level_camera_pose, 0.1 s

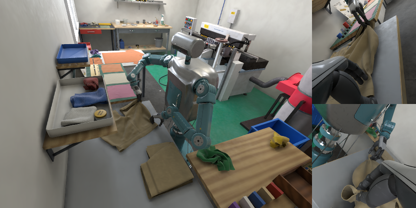R -99 797 1120, 6 99 -9, 53 -11 -84, 0, tips 13 39 124, 22 48 125, 3 49 125. L 67 835 864, -5 100 3, 89 5 -45, 44, tips 15 -17 124, 21 -76 125, 4 -76 126. Base. Camera 860, 4 59 80, 100 -7 0
R475699530506599491553489416000t500500500i500500500m500500500 L517709466495600503589505455044t500500500i500500500m500500500 B500500500

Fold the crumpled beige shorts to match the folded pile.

Rt505531484i496479488m502489494 L517712466495600503589506455045t500501500
